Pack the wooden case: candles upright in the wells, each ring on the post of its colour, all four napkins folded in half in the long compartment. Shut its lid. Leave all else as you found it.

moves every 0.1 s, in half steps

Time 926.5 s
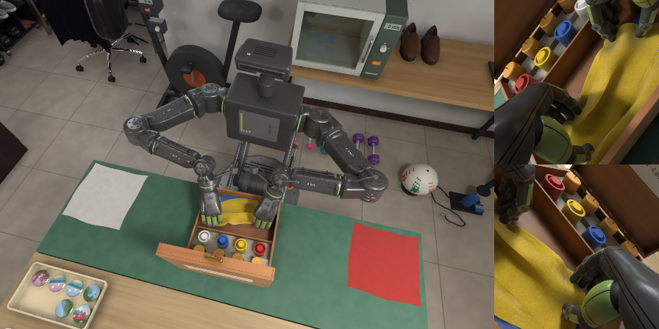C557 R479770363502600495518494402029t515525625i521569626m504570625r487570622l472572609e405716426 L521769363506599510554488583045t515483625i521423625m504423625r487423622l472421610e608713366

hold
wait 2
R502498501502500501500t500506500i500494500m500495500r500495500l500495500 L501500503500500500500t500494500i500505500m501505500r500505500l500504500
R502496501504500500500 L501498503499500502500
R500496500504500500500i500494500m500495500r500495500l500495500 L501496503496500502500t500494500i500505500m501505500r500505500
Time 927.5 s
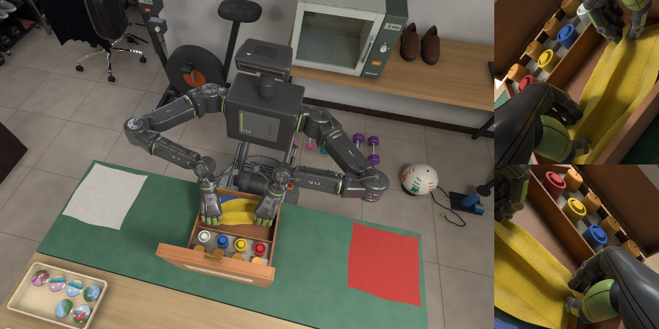C557 R479769363501600499518499402010t515534625i521558626m504560625r487560622l473563609e406715425 L522769364503600506554494584025t515473625i521432625m504434625r487433622l472429610e610713367

Rt500505500i500493500m500495500r500495500l500495500 L501494503493500503500t500495500i500505500m500505500r500505500l500506500
Rt500505500i500493499m500495500r500494500l500495500 L501496503493500503500t499495500i500505500m500505500r500505500l501506500
Rt500506500i500492498m500494500r500494500l500495500 L500498504496500502500t499494500i500505500m500505500r500505500l501506500
Rt500508500m500494500r500494500l500495500 L501498503496500502500t500494500i500505500m500505500r500505500l500506500
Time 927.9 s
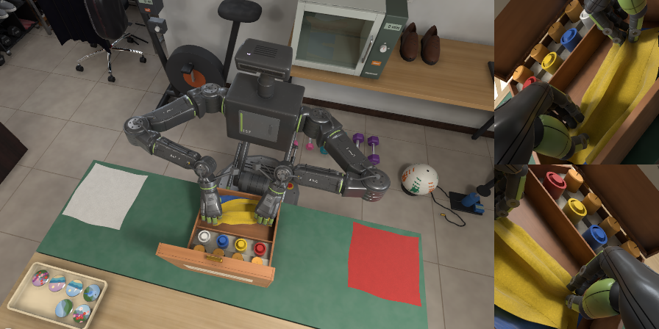C557 R479769363500600500518499402003t515536626i521553626m504555626r487553622l472556609e406715425 L522768364500600502554498584013t515467625i521438625m504440625r487439622l473436610e610713367

Rt500504499m500493499r500494500l500495500 L501498503496500502500t500494500i500505500m500505500r500505500l500506500
Ri499496499m500492499l500495500 Lt500494500i500506500m500505500r500505500l500506500
Rt502520493i499490496m501494496l500496500 Lt500494500i500506500m500506500r500505500l500506500
Rt503533487i498485494m501492495 Lt500492499i500507499m500506499r500506500l500506500
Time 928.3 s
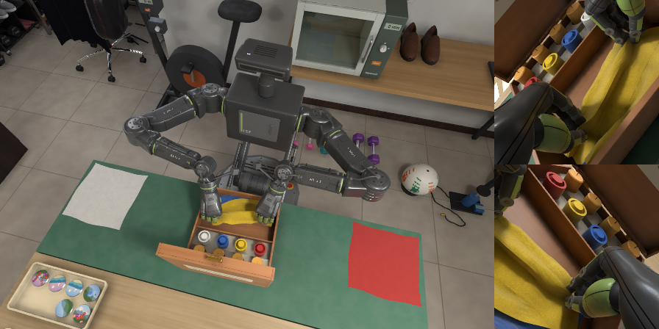C557 R479769363500600500518499402001t514535626i521550625m504552627r487548622l472550609e406715425 L522768364499600500554500584002t515462625i521444626m504446626r487445622l472444610e611714367

Rt505543479i497480490m501490493 Lt500492499i500508499m500506499r500506500l500506500
R499498502t505542480 Li500508498m500506499r500506500l500505499
Lt500489496m500503498
Lt502475490i498514494m500507496
